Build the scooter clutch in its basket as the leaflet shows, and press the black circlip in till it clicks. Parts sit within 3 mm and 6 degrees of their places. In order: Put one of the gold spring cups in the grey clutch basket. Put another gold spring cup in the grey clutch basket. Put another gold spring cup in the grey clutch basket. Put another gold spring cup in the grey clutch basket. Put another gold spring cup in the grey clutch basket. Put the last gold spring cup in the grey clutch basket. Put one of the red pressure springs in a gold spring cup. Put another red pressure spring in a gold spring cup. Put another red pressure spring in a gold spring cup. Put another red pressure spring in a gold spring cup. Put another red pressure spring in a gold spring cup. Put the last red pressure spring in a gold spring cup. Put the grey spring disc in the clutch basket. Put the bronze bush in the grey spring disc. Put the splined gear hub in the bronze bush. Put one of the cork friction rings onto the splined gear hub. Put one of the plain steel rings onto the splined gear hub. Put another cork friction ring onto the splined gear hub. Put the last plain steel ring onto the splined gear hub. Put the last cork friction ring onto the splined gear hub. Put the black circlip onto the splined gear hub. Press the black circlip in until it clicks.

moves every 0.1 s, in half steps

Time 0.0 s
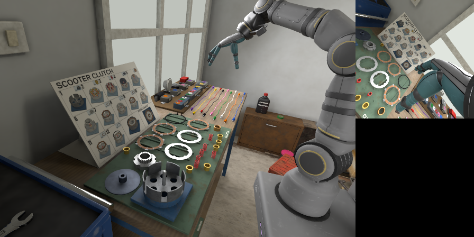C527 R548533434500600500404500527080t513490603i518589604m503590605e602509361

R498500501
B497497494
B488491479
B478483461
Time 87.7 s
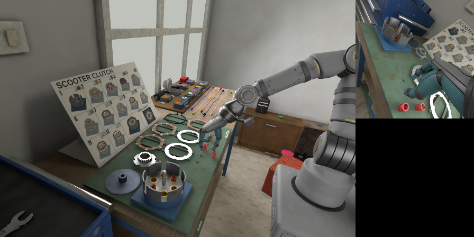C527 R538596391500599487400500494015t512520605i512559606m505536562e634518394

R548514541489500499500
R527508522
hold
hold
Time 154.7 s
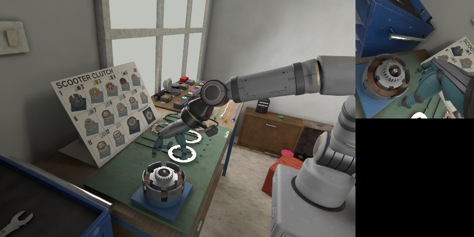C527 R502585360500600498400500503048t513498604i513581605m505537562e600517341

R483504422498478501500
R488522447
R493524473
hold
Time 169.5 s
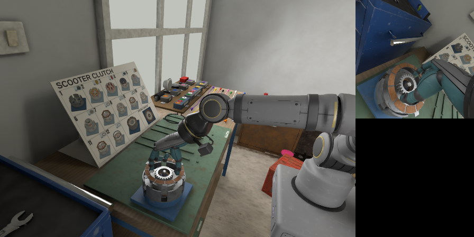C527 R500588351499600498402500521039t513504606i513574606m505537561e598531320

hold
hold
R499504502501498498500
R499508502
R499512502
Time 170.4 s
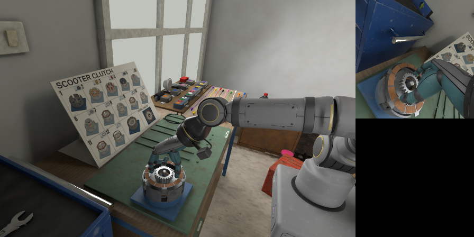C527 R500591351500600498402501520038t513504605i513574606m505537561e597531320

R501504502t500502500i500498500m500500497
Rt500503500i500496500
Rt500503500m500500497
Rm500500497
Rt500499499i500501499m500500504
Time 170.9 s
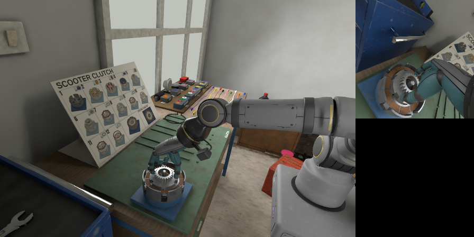C527 R500591351500600498402501520034t513507605i513570606m505537557e597531320

hold
Rt500503499i500496499m500500503
Rt500500499i500501500m500500502
hold
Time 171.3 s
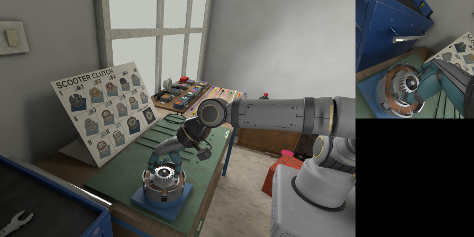C527 R500591351500600498402501520032t513508604i513569605m505537561e597531320

Rt500498500
hold
R501490504t500501501i500499500
R502470506
R504452514
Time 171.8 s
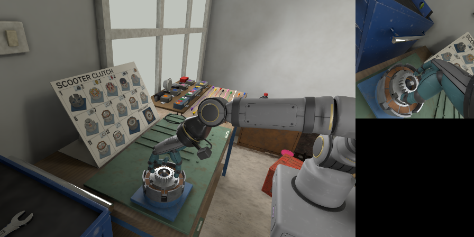C527 R500590351500600498402501520034t513507605i513571605m505536562e598531320

R511448532500502500500t500501500
R518462557500504500500
R528482588500508500500
R535504613500510500500
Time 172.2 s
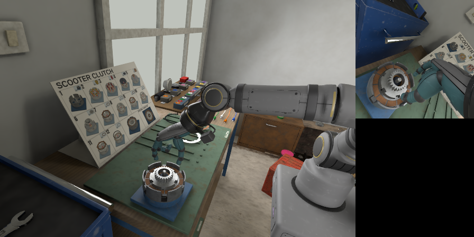C527 R502583358500600498402500522033t513508605i513571605m505536562e599528323

R540520630500512500500e488474541
R544532637502512499500
R545536641502512499500
R547538641502512499500
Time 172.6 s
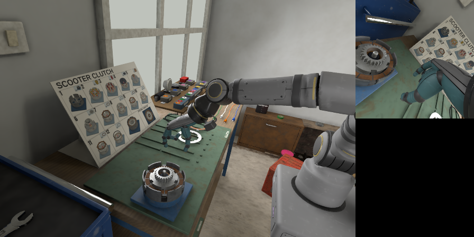C527 R508587378500600499404500528033t513508605i513571605m505536562e596523330

R547540643502512499500
R545540641502512499500e467486569
R545540641502514499500e461494571
R545540641500514500500e457500572
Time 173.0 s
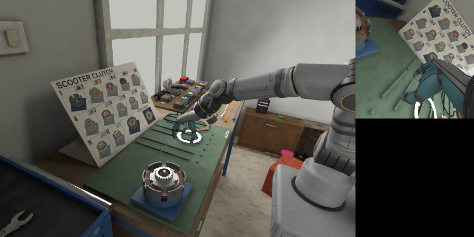C527 R515594400500600499406500534033t513508605i513571605m505536562e592521341

R544538639500514500500e456506574
R542536631500512500500e456512572
R538532614502510499500
R530524587
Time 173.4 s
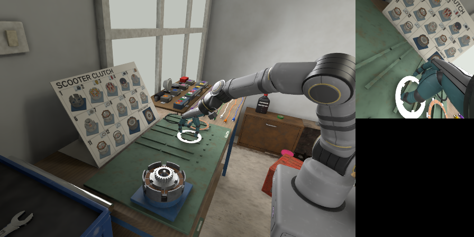C527 R522600421500600499408501540033t513508605i513571605m505536562e585522352

R519514553
R509506526
hold
hold
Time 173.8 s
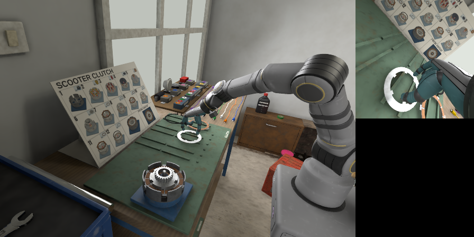C527 R524601427500600500409500541033t513508605i513571605m505536562e582523356

hold
R499512502
R497524503
R497532503
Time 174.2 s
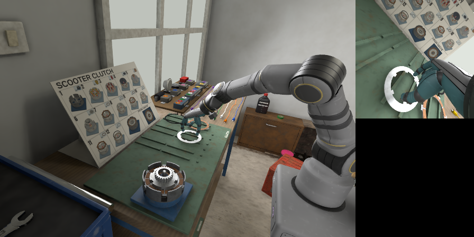C527 R524603428500600500409500541033t513508605i513571605m505536562e582524356

R499532502
R501526502
R501520502t500496500i500503500
R501514502t500491500i500509500
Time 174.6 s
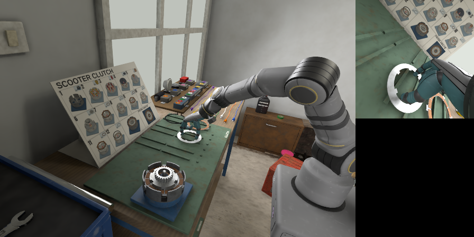C527 R524608428500600500409500542035t513507605i513572606m505536562e580525357

R500510500t500490500i500510500
Rt500491500
Rt500489499i500511499
Rt500487498i500512498
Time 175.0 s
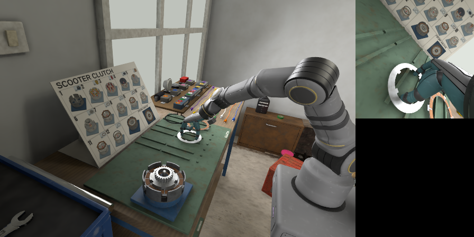C527 R524608428500600500409500541036t513506606i513573607m505536562e580525358

Rt500486498i500513498
Rt499484497i499515497
Rt499483497i499516497
R501496502t499481496i499518496
R500488500t500480496i500520495
R498476492t500479495i500521494
R492466479500496500500t500477495i500523494
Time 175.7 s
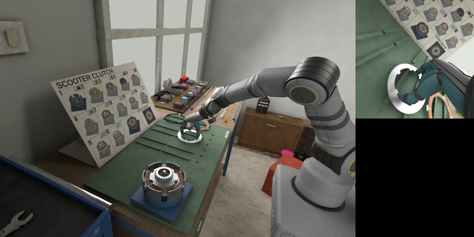C527 R524607428500600500409500542036t513505605i513572607m505536562e580525357

R485460452498492501500t500476494i500525493
R476458426498486501500t500475494i500526493
R468460399498482501500t500473493i500527492
R463462380498478501500t500472492i500529491
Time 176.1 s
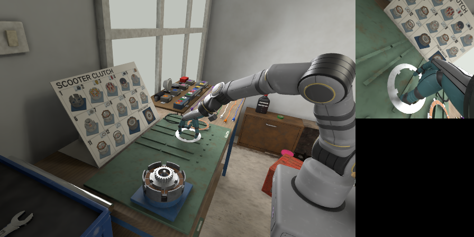C527 R520601418500600500407500536036t513505606i513572606m505536562e585522352

R460464368498476501500t500471491i500530490
R459466364498476501500t500472491i500532490
R456464363498476501500t500473492i500533489
R456464363498476501500t501474492i501534488
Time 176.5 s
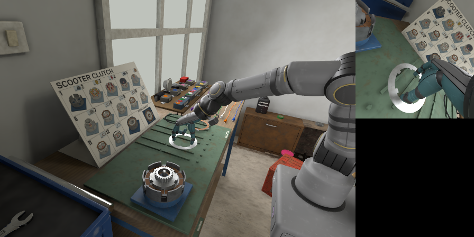C527 R515596400500600499403500525036t513506606i513574606m505536562e593519344

R456464363498474501500t501474493i501533487
R458464362498474501500t500486498i500512497
R458466362498474501500t499488499i500504499m500500498
R459466364498476501500t499489499i500502499
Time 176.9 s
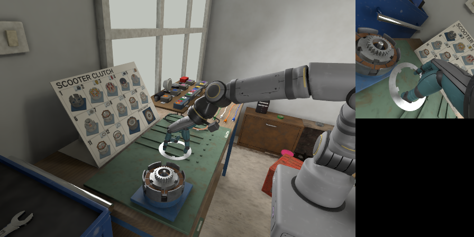C527 R507590375500600498401500510035t513509606i513577607m505536562e597519337

R460470370498476501500m500500498
R463476380498478501500
R470494405498484501500
R480512433498488501500
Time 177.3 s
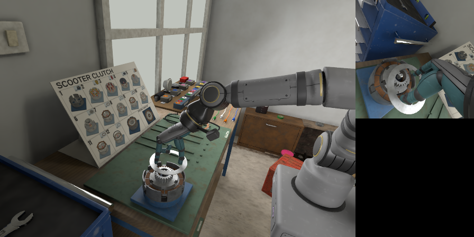C527 R501586356500600498400500499037t513505606i513572608m505536560e598522332

R488516464
hold
R499504496
hold
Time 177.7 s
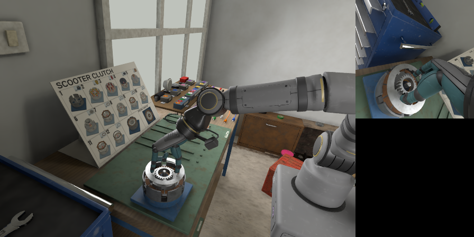C527 R500588351500600497400500496037t513505606i513572608m505536560e598523331

hold
hold
R499502502499500498500t500497500i500505499m500500499
R497506503497502497500t500499500i500503499m500500498
R495510504i500502499m500500497
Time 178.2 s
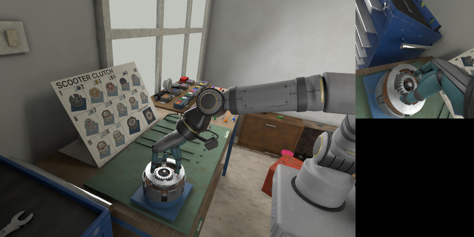C527 R500588351501600497400500496037t513504606i513572608m505536559e597523331

R497512503
R499510502i500503499m500500497
Ri500503499
R501504502i500504499
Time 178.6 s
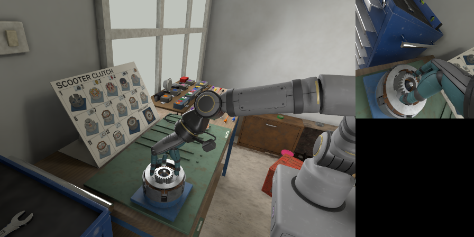C527 R499590351501600496400501497037t513504606i513571608m505536556e596524331

R501504502i500504499m500501498
Ri500504499
Ri500504499
hold
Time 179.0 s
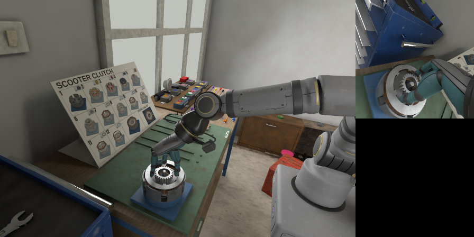C527 R499591351501600496400501497037t513504606i513570608m505537554e596524331

hold
hold
Rt501505500i500499499
Rt501509500i500495499
Rt500509500i500495499m500500499
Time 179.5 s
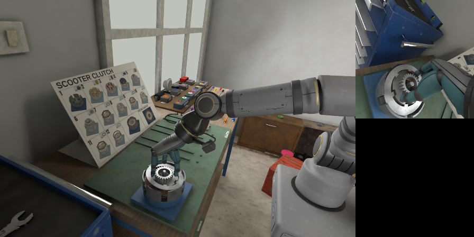C527 R499591351501600496400501497033t513507606i513567608m505537554e596524331

Ri500497499
Rt500506500i500498498
Rt501524496i501480494
hold
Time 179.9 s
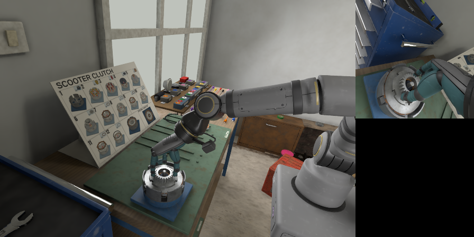C527 R499591351501600496400501497030t513509606i513566607m505537553e596524331

Rt501524495i502479494
Rt501519496i502484496
Rt500516497i501486497
R499492504t500511499i500491499
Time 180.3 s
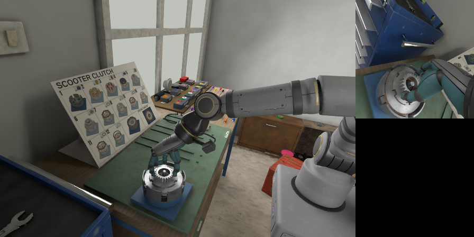C527 R499591351502600496400501497029t513510605i513566606m505537553e596524331

R501474504t500504500i500497500
R503454510t500500501i501500500
R508444523501502502500t500499500i500501500
R516452541500504500500t500497500i500503500
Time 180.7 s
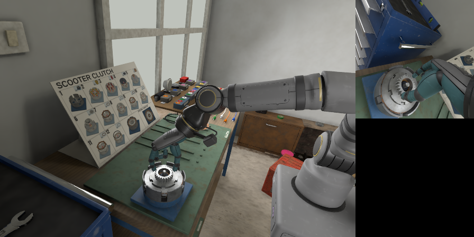C527 R500587351501600496400501497028t513510605i513565606m505537553e597523331

R524470566502508499500t500495499i500507499m500499504
R533486590500512500500t500497499i500505499m500499506e508484523
R541502613502514499500t500500499i500503499m500499506
R545514627502516499500m500500505
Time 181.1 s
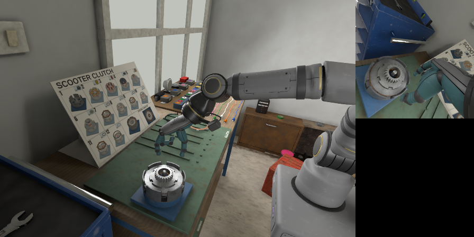C527 R504582364501600496400501502035t513507604i513571605m505536558e599520335

R549524634502518499500i500499500m500500504
R550528636502518499500
R550530636502518499500
R550530636502518499500
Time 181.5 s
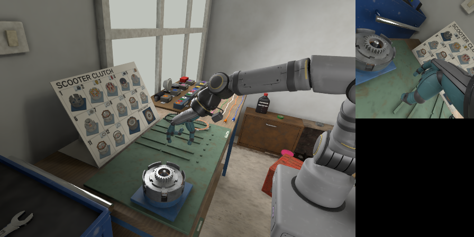C527 R511586384500600497401501511033t513508604i513571605m505536562e598517342

R550528636502518499500
R550528638502518499500
R550528638502518499500
R550530638502518499500
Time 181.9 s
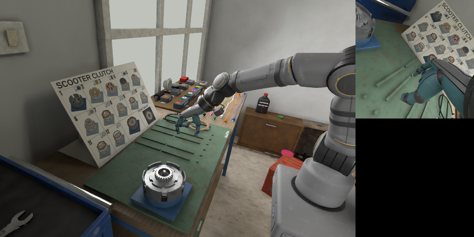C527 R519591406500600498402501521033t513508604i513571605m505536562e594516350

R550530636502518499500
R550530636502518499500
R550530636502518499500
R552530635502518501500
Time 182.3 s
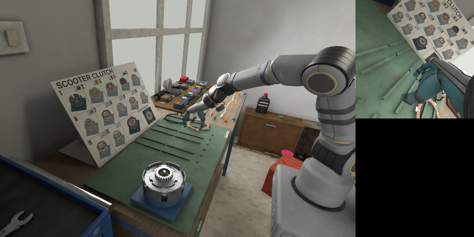C527 R526595424500600499404501529033t513508604i513571605m505536562e587519359

R552528635502518501500
R548528630502518501500
R542524615502516499500e455546564
R534520592502512499500e458546551
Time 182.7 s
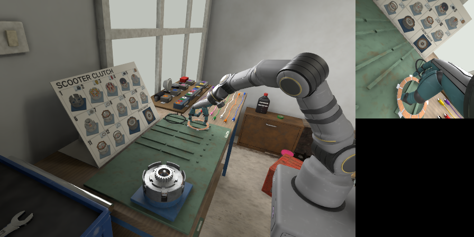C527 R534600447500600500408500539033t513508604i513571605m505536562e580525370

R523512560e469534531
hold
hold
hold
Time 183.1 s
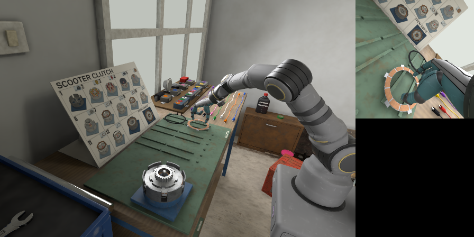C527 R537602455500600500409500542033t513508604i513571605m505536562e576529374

hold
R500500500
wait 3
R499500498
hold
hold
